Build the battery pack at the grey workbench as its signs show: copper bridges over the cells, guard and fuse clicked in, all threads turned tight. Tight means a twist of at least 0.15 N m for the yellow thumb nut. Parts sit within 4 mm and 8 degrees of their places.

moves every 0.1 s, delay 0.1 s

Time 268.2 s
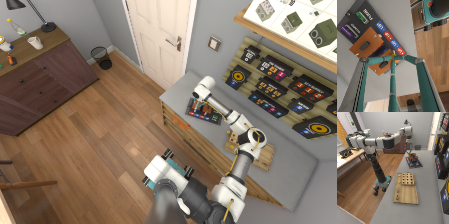C567 R553740361500600500402500478008t500489699i509505699m491505700e598669281

R499499500500419500500
R499499500500419500500
R498499500500419500500
R498499500500418500500e500495500
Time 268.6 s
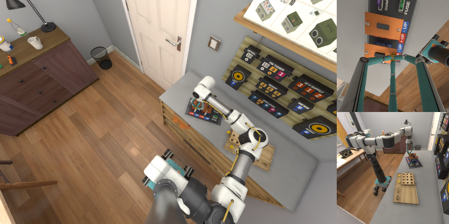C567 R553740361500600500445500416008t500489699i509505699m491505700e599667281

R498499500500418500500
R499500500500422500500
R499503500500443500500
R499506500500471500500
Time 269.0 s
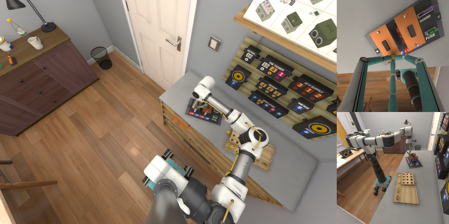C567 R553740361500600500528500404008t500489699i509505699m491505700e599666282

R499505499500510500500e500503500
R499503499500543500500e500503500
R499503499500566500500
R499503500500576500500
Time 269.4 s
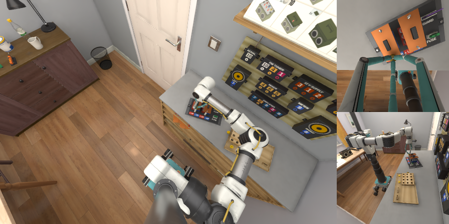C567 R553741362500600500519500402008t500489699i509504699m492506699e599666282

R498503500500581499500i500501501
R498503500500582499500m499499501e499508499
R498503500500583500500
R498503500500583500500i500502501
